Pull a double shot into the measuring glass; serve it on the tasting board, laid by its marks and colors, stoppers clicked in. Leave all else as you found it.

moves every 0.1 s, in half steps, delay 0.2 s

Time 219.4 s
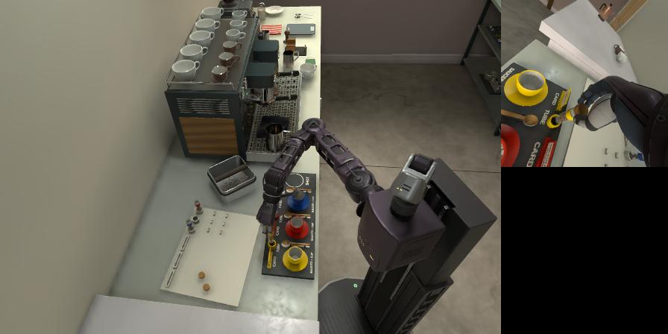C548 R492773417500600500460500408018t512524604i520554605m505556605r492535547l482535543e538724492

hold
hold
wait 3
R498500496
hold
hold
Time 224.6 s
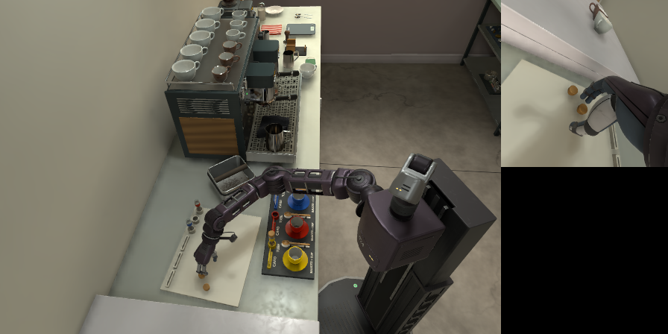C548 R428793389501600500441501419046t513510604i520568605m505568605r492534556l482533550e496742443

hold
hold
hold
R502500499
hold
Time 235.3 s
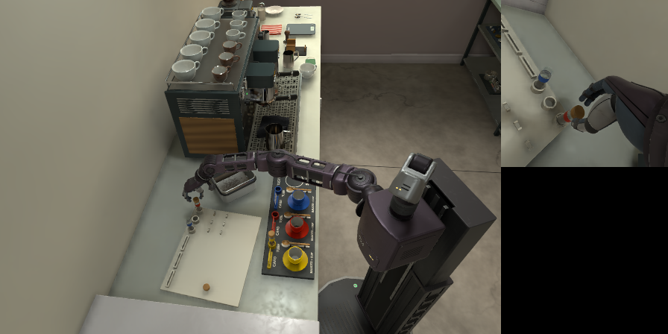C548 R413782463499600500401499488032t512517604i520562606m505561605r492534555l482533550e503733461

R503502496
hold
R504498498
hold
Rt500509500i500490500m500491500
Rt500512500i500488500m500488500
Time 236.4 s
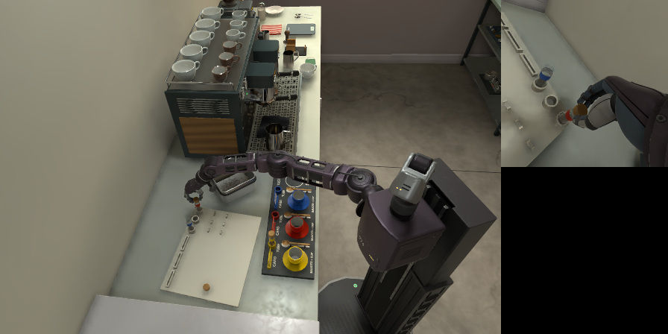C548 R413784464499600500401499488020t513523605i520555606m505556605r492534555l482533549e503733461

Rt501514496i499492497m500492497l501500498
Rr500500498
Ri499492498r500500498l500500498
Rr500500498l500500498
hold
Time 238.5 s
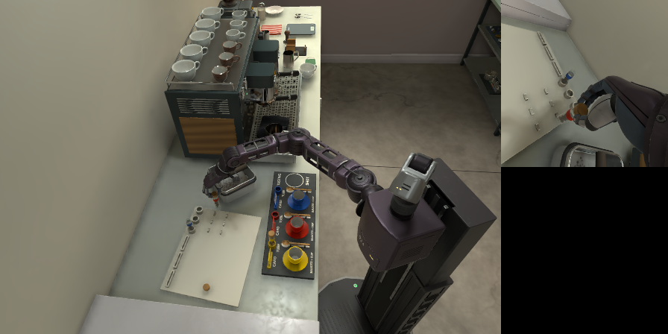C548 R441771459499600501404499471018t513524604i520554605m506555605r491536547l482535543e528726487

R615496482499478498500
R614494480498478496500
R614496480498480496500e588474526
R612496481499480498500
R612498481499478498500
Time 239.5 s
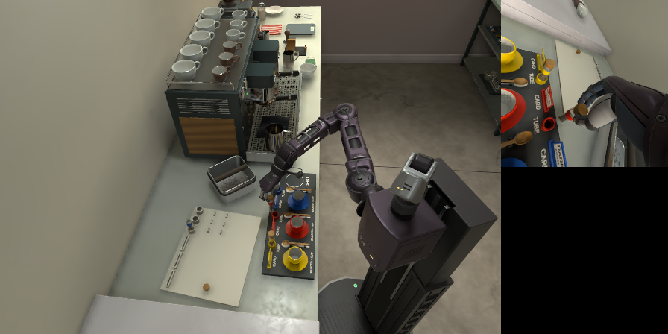C548 R495772451499600500419499441018t513524604i520554605m506555605r491536547l482535543e570713497

hold
hold
hold
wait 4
R496502497
hold
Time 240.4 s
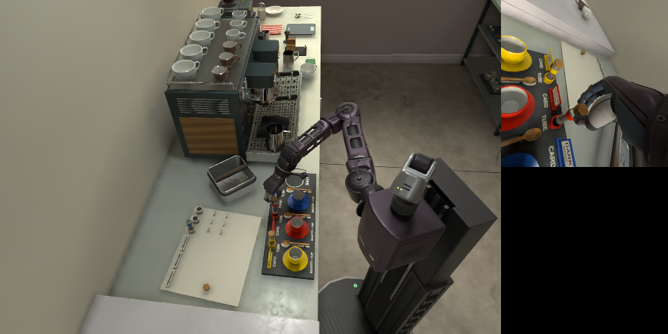C548 R497773451500600500420500440018t513524604i520554605m506555605r491536547l482535543e570712497

hold
hold
R504510498
R504520500499500503500
R503524501
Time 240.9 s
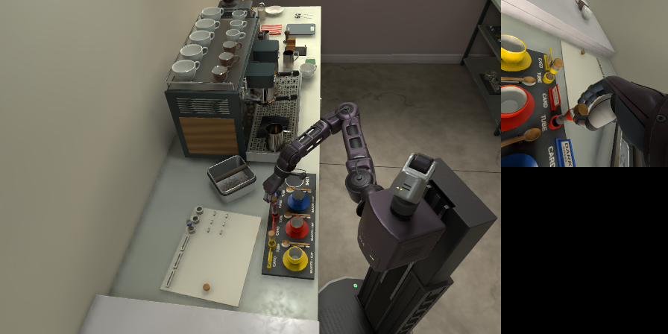C548 R496774451500600500420499440018t513524604i520554605m506555605r491536547l482535543e570712497

R502522499
R500522496
R500520496
R498520496
R499518498
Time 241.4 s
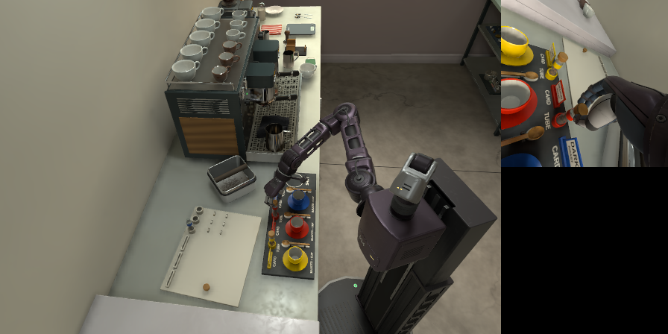C548 R497780451498600499420498440018t513524604i520554605m506555605r491536547l482535543e569713497

R501510497
hold
R501500497
hold
Rt501511497i500495498m499494498
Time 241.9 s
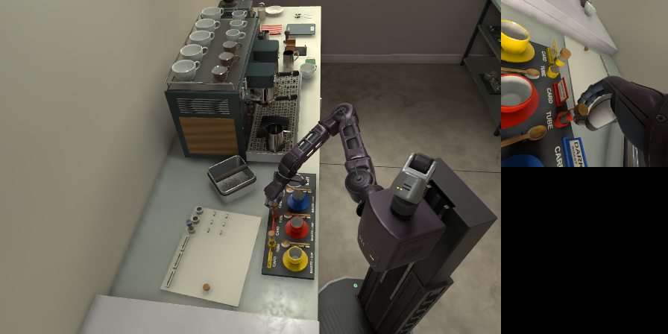C548 R497783451498600499420498440018t513524604i520554605m506555605r491536547l482535543e568713498

Rt500504499i500498499m500498499
Rt500499500i500501500m500501500
Rt500497500i499503500m501503500
Rt500495500i499505500m500505500
Rt500486500i500515500m500514500r500499503l501498502
Rt500489500i500512500m500512500l500499502
Ri500508500m500507500r500499506l500498505
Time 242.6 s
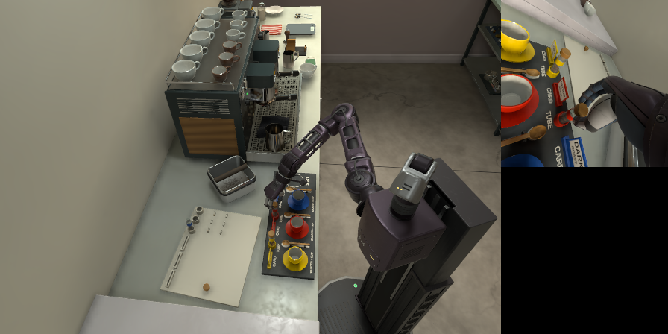C548 R497783451498600499420498440031t512518604i520561605m506562605r491536547l482535543e568713498

Rr500499503
Rl500500502
Rr500500502l501500501
Rl501500501
R499496498
R498472496r500500502l500500501e512504501
R492448489l500500501
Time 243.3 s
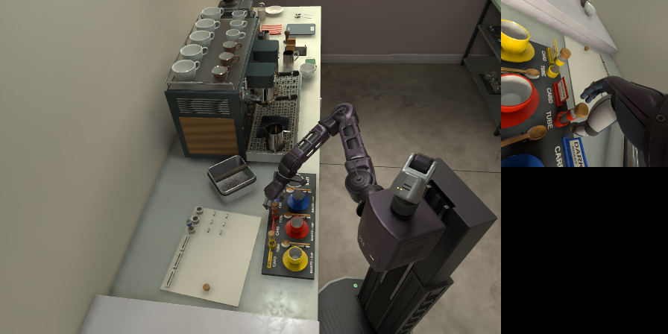C548 R497783451498600499420498440047t512510604i520569605m506569605r491534554l482533549e568713498

R468452461
R441476432
R424500416
R422518412
R425524413500500500500
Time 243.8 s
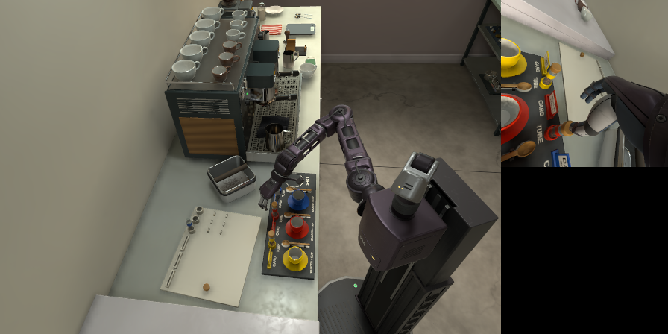C548 R488774442499600499420498440047t512510604i520569605m506569605r491534555l482533550e554718497

R426526412
R427526414500500500500
R425528415
R425528413
R425528413
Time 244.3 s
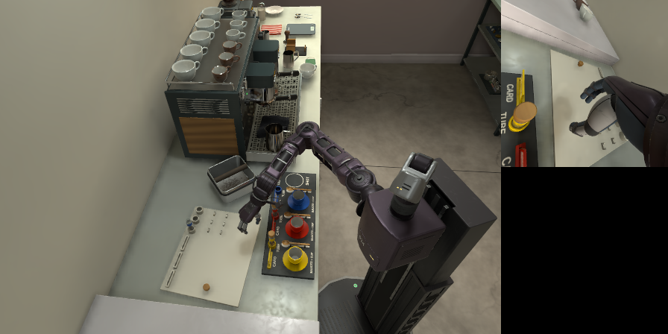C548 R468781420500600499420499440047t512510604i520569605m506569605r491534555l482533550e525729485

R426526417e422526421
R426526417501498502500
R426526417
R425526415501500502500
R426526417
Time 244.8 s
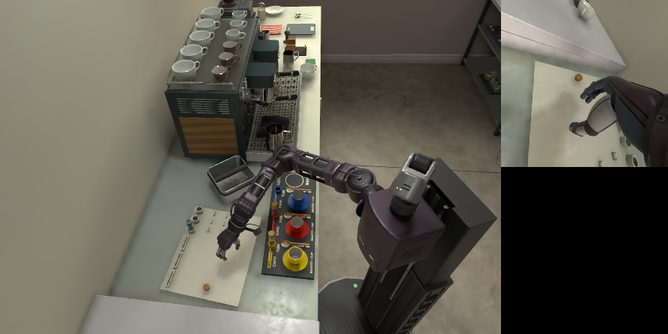C548 R448788397500600500420500440047t512510604i520569605m506569605r491534555l482533550e505737463

R430526419500500500500
R440522434
R456514451
R477508474
hold
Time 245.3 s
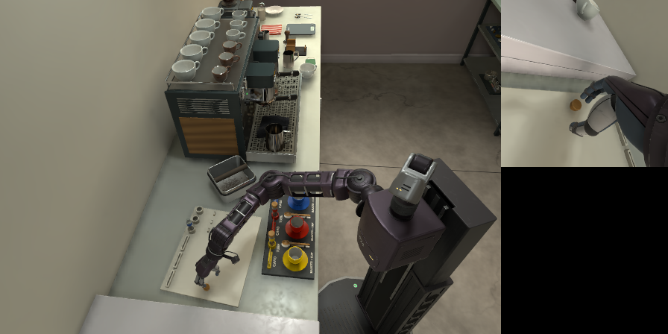C548 R431795377502600500420501440047t512510604i520569605m506569605r491534555l482533550e495742437

hold
R501498502501500502500
hold
hold
hold
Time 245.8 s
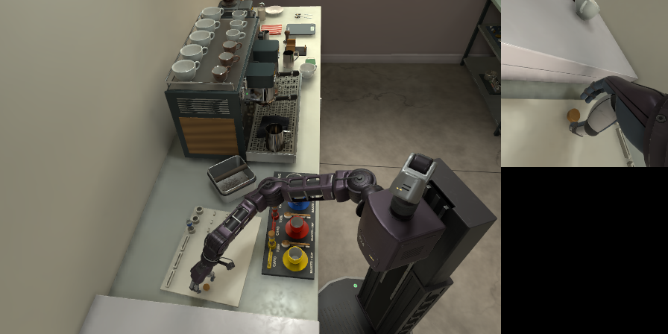C548 R429795375500600500420500440047t512510604i520569605m506569605r491534555l482533550e494742435

hold
hold
R503498501
hold
R504498500
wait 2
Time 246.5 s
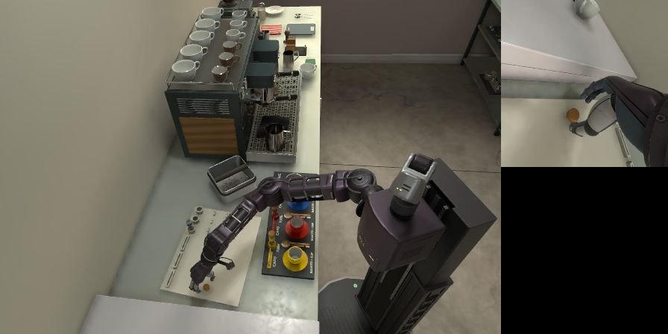C548 R429795375500600500420500440047t512510604i520569605m506569605r491534555l482533550e494742436

hold
R502510499t500506500i500495500m500495500
R503524501
R503528501i500495500m500495500
R503522501t500502500i500499500m500499500
R502516499t501506500i500497500m500497500r500500499
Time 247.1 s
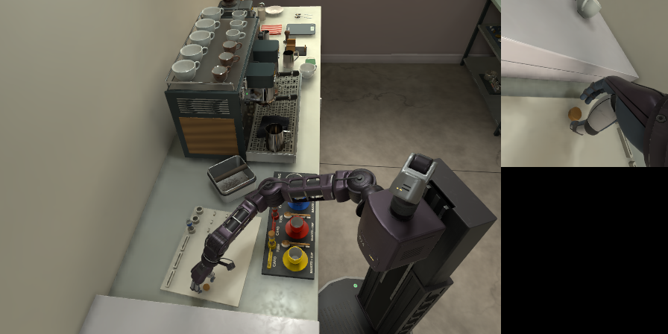C548 R429799376500600500420500440038t512514604i520565605m506565605r491534555l482533550e495744435

R502510499t500501500i500499500m500499500r500499500
R502504499t500507499i500495499m500496499r500500499l501500499
Rt500498500i500499500m499500500r500500501l501500500
hold
Ri500502501m500501501l500500501
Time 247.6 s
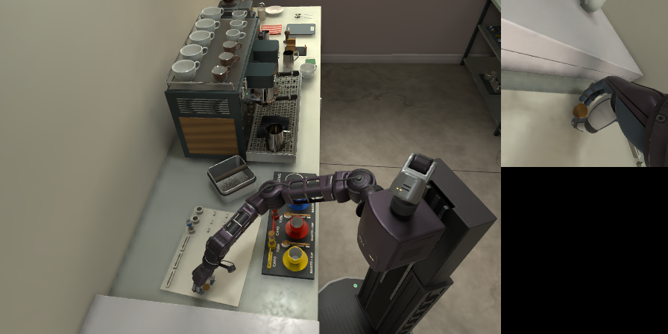C548 R429802376500600500420500440029t513520604i520561605m506561604r491534555l482533549e495745435

Rt500505500i500495500m500495500
Rt500511500i500488500m500489500
Rt500512500m500489500
Rt500503499i500498499m500498499
Rt501508497i499499498m500498498r500500498l500500498
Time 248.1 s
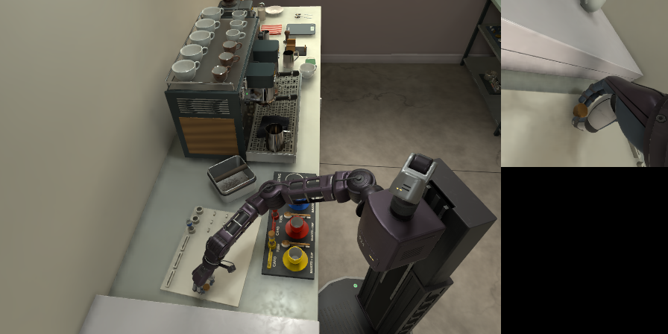C548 R429802376500600500420500440020t513522605i520555606m505556605r491534556l482533550e495745435

Rt501515495i499496498m500496497l501500498
Rt501514496r500500497
Ri499493499m500493498l501500498
Ri499492498r500500498
Rr500500498l500500498
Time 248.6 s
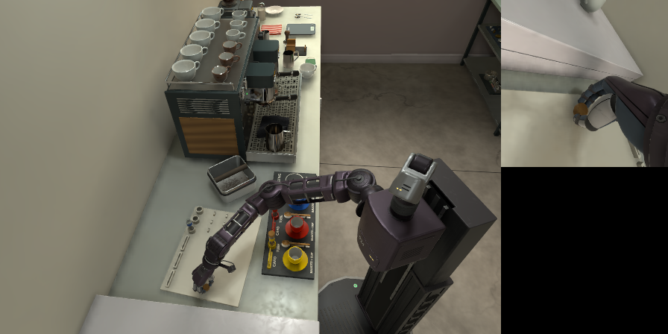C548 R429802376500600500420500440019t513524604i520556605m505556605r491534553l483533548e495745435

Rr500500498l500500498
R503496501
R498482510500504500500r500500498l500501498
R494466523500506500500e498476522
R486458546500512500500
